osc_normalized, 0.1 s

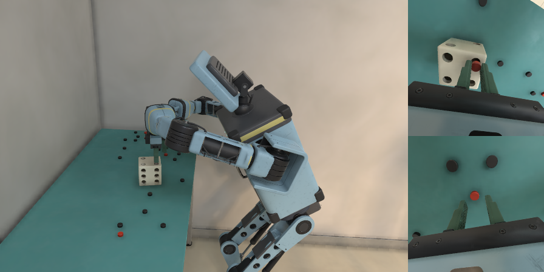R 420 -361 42, 1 0 -100, 26 97 0, 36. L 470 -80 127, -1 1 -100, 0 100 1, 18. Base. Camera 477 1219 786, -15 -91 -39, -99 14 5

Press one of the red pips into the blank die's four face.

[-0.007, -0.004, -0.039, 0.005, -0.013, -0.001, 0.34, -0.003, 0.000, -0.028, 0.007, 0.003, 0.042, 0.82, 0.000, 0.000, 0.000]
